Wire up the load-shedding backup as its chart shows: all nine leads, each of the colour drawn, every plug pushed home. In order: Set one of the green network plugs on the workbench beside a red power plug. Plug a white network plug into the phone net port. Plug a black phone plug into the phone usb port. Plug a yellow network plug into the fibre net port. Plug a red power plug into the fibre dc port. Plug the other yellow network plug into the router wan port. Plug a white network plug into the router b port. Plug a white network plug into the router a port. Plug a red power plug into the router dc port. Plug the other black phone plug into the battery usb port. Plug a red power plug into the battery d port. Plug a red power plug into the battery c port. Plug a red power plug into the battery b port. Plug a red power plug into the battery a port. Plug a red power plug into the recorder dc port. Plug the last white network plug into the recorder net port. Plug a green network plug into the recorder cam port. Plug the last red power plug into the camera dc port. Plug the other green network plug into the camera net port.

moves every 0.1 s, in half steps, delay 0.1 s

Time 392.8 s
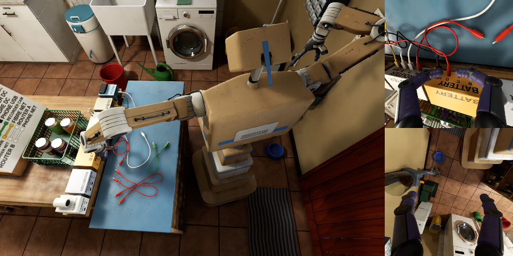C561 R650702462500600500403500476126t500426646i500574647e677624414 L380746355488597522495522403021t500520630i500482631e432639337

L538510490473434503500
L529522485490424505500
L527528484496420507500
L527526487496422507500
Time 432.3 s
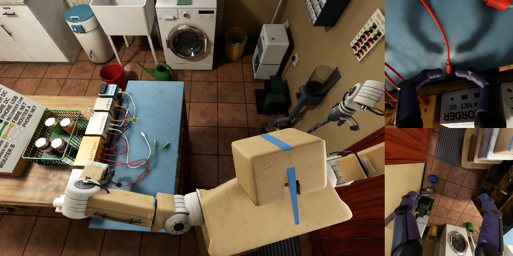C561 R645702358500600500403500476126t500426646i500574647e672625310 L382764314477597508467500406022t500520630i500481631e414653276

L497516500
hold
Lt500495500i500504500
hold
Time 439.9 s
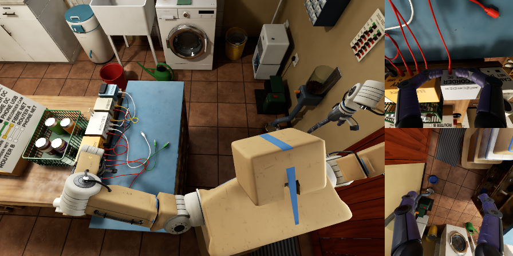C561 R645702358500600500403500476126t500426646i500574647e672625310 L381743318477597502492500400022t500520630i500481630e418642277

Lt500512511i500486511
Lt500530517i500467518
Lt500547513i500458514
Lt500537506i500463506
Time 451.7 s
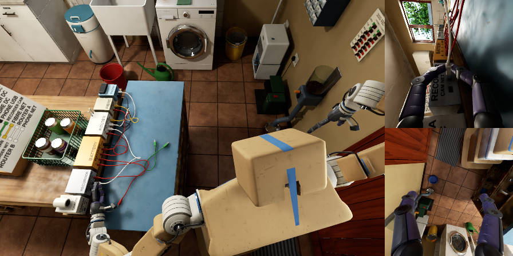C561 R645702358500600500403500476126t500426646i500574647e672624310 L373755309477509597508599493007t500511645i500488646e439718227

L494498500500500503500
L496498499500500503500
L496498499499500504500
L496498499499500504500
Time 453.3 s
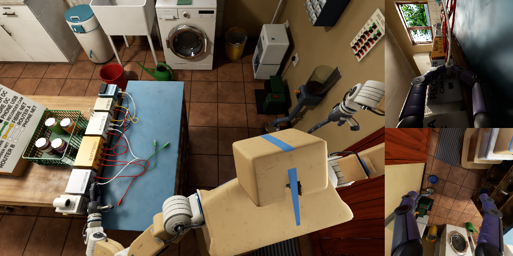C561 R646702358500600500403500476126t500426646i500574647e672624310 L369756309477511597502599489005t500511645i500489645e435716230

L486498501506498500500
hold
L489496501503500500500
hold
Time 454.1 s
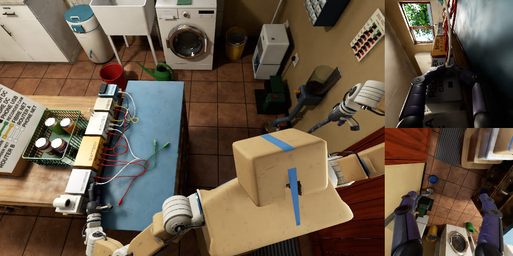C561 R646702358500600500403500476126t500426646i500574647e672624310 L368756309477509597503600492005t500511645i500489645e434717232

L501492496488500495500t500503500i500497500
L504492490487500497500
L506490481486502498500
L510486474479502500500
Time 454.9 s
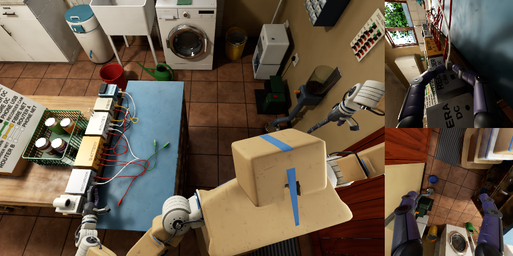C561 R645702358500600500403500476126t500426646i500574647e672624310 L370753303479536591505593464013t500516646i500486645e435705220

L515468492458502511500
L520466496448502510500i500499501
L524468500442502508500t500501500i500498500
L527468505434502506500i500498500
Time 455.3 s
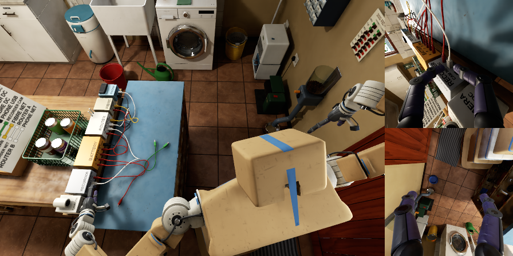C561 R645702358500600500403500476126t500426646i500574647e672624310 L373747301476562575497577436017t500518646i500484646e433692215

L527470508427500505500t500501500i500498500e428424573
L525476511431500506500e427446595
Re500500503 L520480510442500505500e439460600
Re500500503 L520480510449502503500t500501500i500499500e449458607
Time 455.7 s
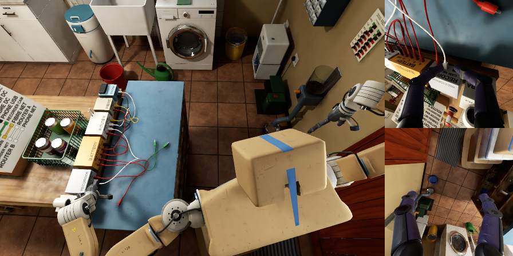C561 R645702358500600500403500476126t500426646i500574647e672624310 L378743302472588538493538408020t500519646i500482646e421677227

L533494526463518512500e466470587
L550510549477540523500e480490562
L566518558493558526500e493498526
L580518557503572524500
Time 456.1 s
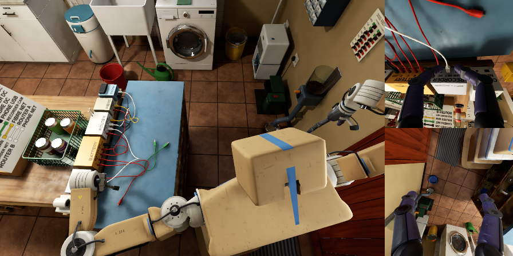C561 R645702358500600500403500476126t500426646i500574647e672624311 L385742307466592517477510403022t500519646i500481646e413671244

L591516551507578519500
L595514546505578515500
L595510546505576512500
L596510552504580511500
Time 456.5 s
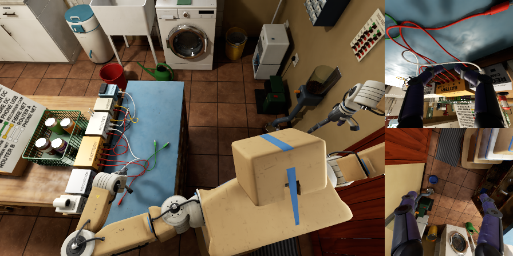C561 R645702358500600500403500476126t500426646i500574647e672625310 L403746319466586538430504429022t500520646i500481646e413671243

L590508555502580507500
L585506558499580504500
L581504563496582505500
L577502567492582503500
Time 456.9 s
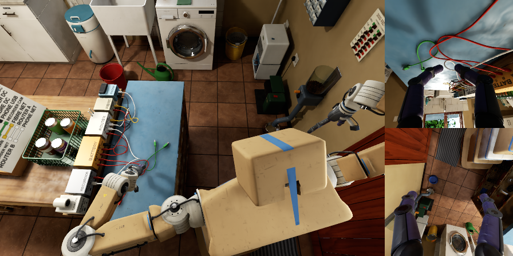C561 R645702358500600500403500476126t500426646i500574647e672625310 L422748331487585552402498479022t500520646i500481646e412672246

L571502573489580504500
L564502575483578504500
L553500576479572506500e505512640
L539496571479560508500e519494642
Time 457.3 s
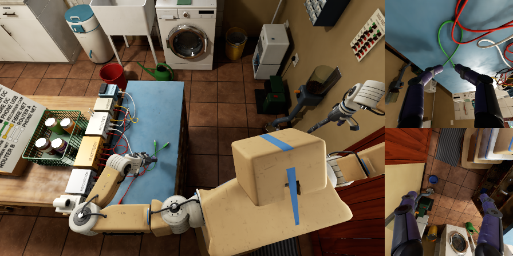C561 R645702358500600500403500476126t500426646i500574647e672625310 L438750347514589543408496538022t500520646i500481646e410678267

L525494559481546510500
L516496543483532507500
L507498522490518505500
hold
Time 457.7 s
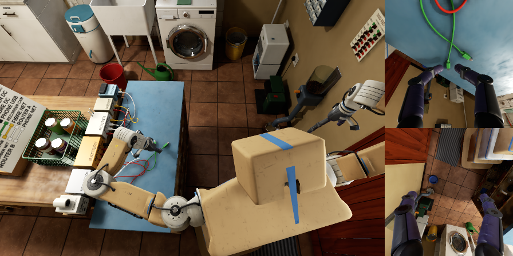C561 R645702358500600500403500476126t500426646i500574647e672625310 L444750359522595524427500568022t500520646i500481646e415676292

hold
hold
hold
hold
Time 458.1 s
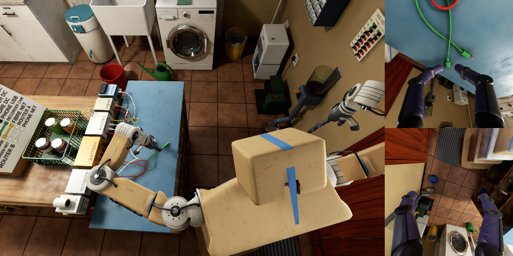C561 R645702358500600500403500476126t500426646i500574647e672625310 L445750360521595522429500570022t500520646i500481646e416676294

L512512505503498505500
L524528513508498509500i500501500
L533544521511498512500t500497499i500506498
L536554523514498515500t500501500i500501500
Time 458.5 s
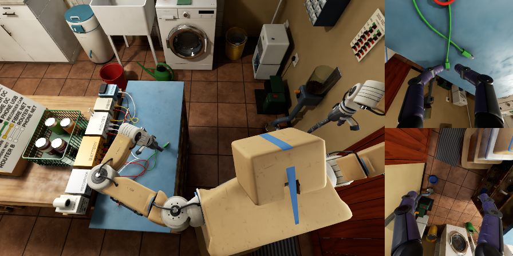C561 R645702358500600500403500476126t500426646i500574647e672625310 L447753362518595524428496570022t500520646i500481646e416678296

L528550517t500497500i500505499
L515538508506500505500t500501501i500497501
L504520501
Li500497501
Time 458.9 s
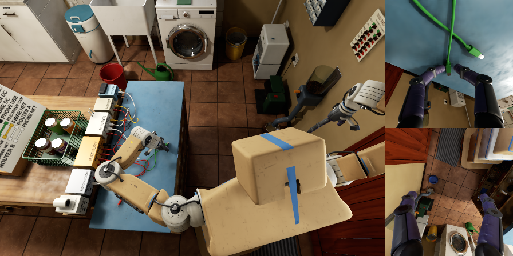C561 R646702358500600500403500476126t500426646i500574647e672625310 L452764366511595530429487569016t500518646i500485646e419683300

hold
Lt500495500i500503501
hold
Lt500495500i500503501
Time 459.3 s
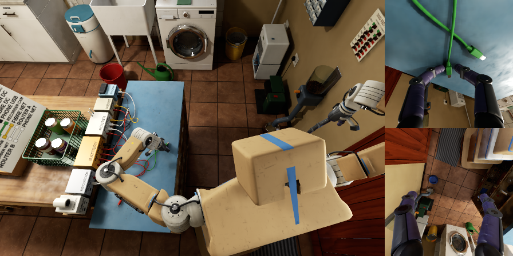C561 R646702358500600500403500476126t500426646i500574647e672625310 L452764366511595530429486569017t500518646i500484646e419684300

Lt500495500i500504500
Lt500495500i500504500
Lt500497499i500504499
Lt500490495i500515493
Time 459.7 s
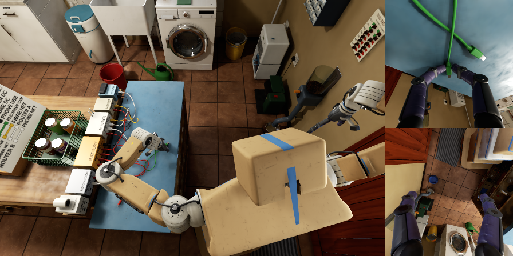C561 R646702358500600500403500476126t500426646i500574647e672625310 L452764366511595530429486569009t500513647i500487647e419684300

Lt500484491i500525487
Li500524488
Lt500491496i500515494
Lt500494497i500512495
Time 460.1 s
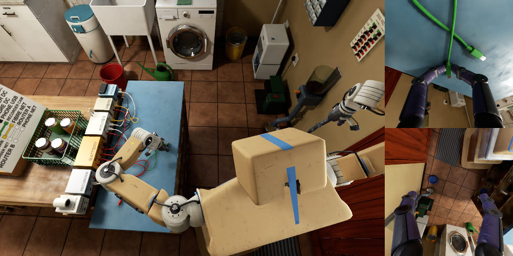C561 R646702358500600500403500476126t500426646i500574647e672625310 L452764366511595530429486569006t500511645i500488646e419684300

hold
hold
L501480498t500491496i500515494
L500460497498498499500t500490496
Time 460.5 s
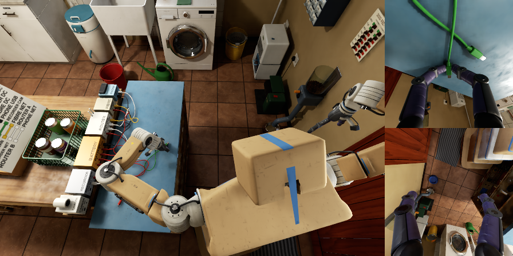C561 R646702358500600500403500476126t500426646i500574647e672625310 L452764366511595530429486569007t500512645i500488646e419684300

L495432493497494497500i500516493
L492410488495488496500t500489495i500517492
L489390482492482491500e491430492
L481380476489472488500t500486494i500521490e493408483
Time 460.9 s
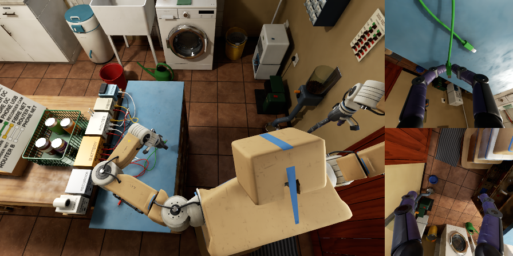C561 R645702358500600500403500476126t500426646i500574647e672625310 L451752365511595530425488566007t500512645i500488646e418678299

L463388460488458484500t500484492i500524487e490412462
L444414446487444481500t500482491i500527485e483432435
L428446437490430478500t500480489i500531482e479458418
L419484432493426478500t500478488i500533480e477492408
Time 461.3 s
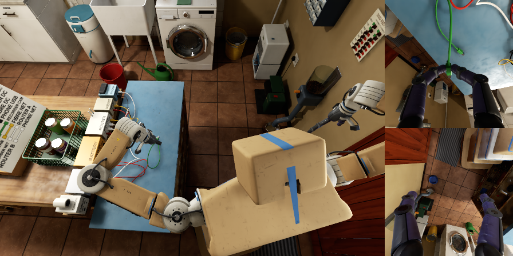C561 R646703358500600500403500476126t500426646i500574647e672625310 L444730358513595527409501541006t500511645i500489646e415661289

L416508429497424479500e478524404
L414516428499422480500
L416516429502424480500
L417516430506424481500
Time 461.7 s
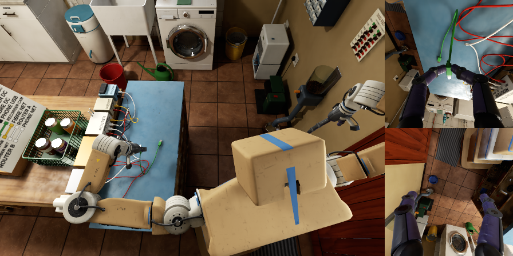C561 R645702358500600500403500476126t500426646i500574647e672625310 L426730343513594532403518486005t500511645i500489645e410665268

L420518430509426481500
L423522427513428476500
L427526428519432469500e534546391
L434528429528436466500e544542392
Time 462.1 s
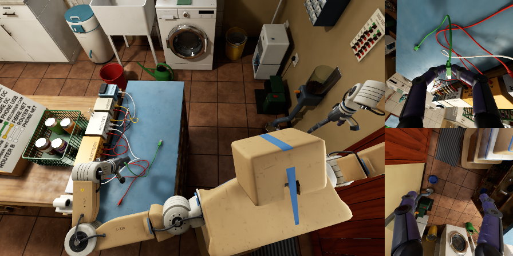C561 R645702358500600500403500476126t500426646i500574647e672625310 L408734328507590544428535440005t500511645i500489645e412677247

L439528430534440464500e557550396
L449528434543446463500e568566408
L453532435550446467500e584584417
L456534438553446472500
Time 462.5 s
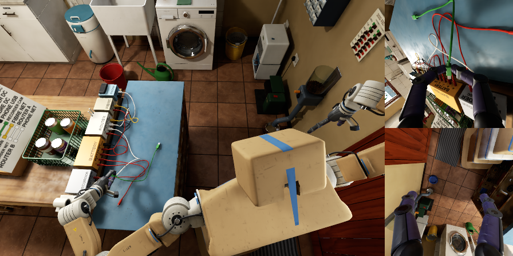C561 R645702358500600500403500476126t500426646i500574647e672625310 L395741314506574567473566430005t500511645i500489645e424688225

L457536443556448475500
L459536453557456481500
L457540470553468488500
L458538487546480496500
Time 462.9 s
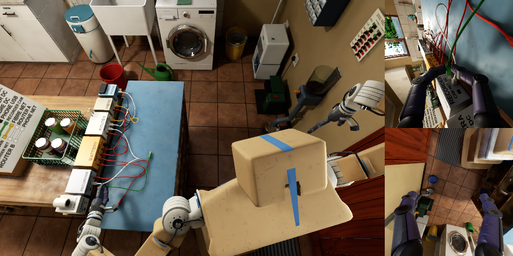C561 R645702358500600500403500476126t500426646i500574647e672625311 L384748303488542590510591459005t500511645i500489645e442708215

L463532497540488497500t500480490i500530483
L473524500528494498500t500486494i500522489
L486510501514498499500t500490496i500517492
L496500499504498501500t500491496i500515493
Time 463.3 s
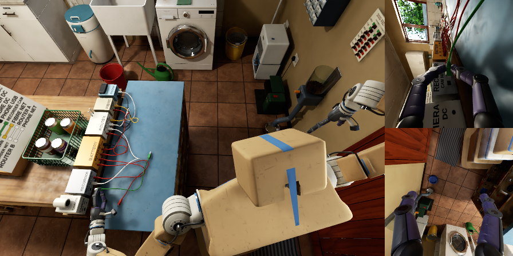C561 R645702358500600500403500476126t500426646i500574647e672625310 L376754302479515597516598488006t500511645i500489645e442717223

hold
hold
hold
L498498499502504504500
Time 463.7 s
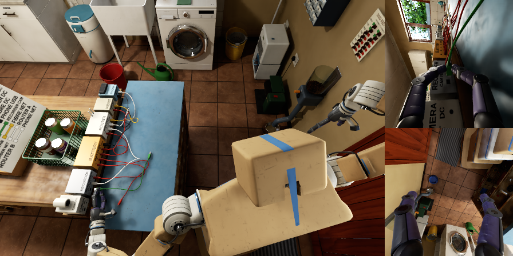C561 R645702358500600500403500476126t500426646i500574647e672625311 L376755302479513597515598490007t500512645i500489646e442718224

L493496496502508510500
L490496496502508510500
L490498496502504507500
L490498499
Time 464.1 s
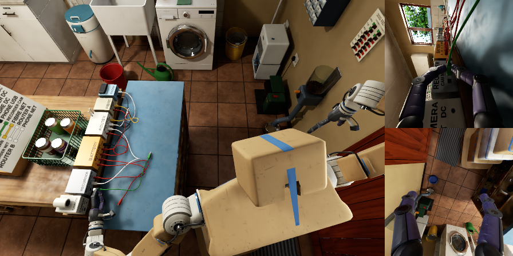C561 R645702358500600500403500476126t500426646i500574647e672625310 L374755301482511598510599491007t500512645i500489646e438716226

L490498499500500503500
L493498499
L493498499500500503500
L494498500500500503500
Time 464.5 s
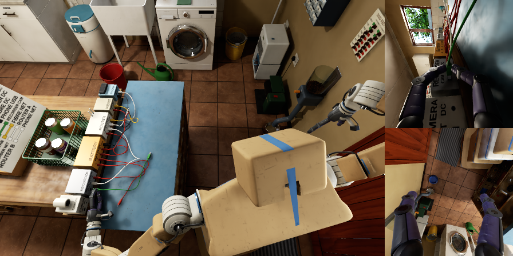C561 R645702358500600500403500476126t500426646i500574647e672625310 L372755301482510598508599491007t500512645i500489646e436715228

L494498500500498503500
L496498499499498504500
L496500499499500504500
L496500499499500504500
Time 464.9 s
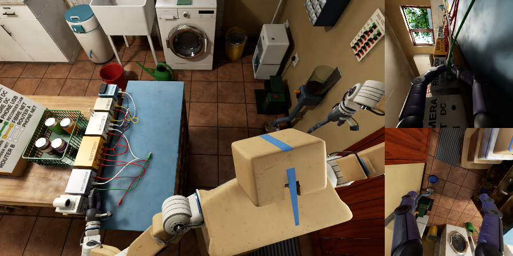C561 R645702358500600500403500476126t500426646i500574647e672625310 L370755301481510598506599491007t500512645i500489646e435715229

L496498499497500503500
L496496499499500504500
L496496499502500504500t500487494i500518491
L493498499503500503500t500484493i500521489
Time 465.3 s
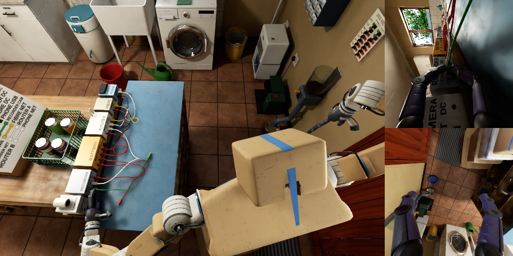C561 R645702358500600500403500476126t500426646i500574647e672625310 L370756301482510598503599490007t500512645i500489645e434714230

L492498501t500482491i500525487
L492496501t500480489i500528484
L492496501497498500500t500478488i500531482
L492496501494500500500t500477487i500532480
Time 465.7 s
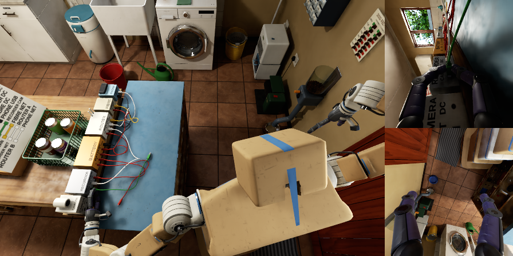C561 R645702358500600500403500476126t500426646i500574647e672625310 L369756301482509598502600492006t500512645i500489645e432714232

L490496499
L487496499i500532481
L487496499502498501500
L487496499504498501500
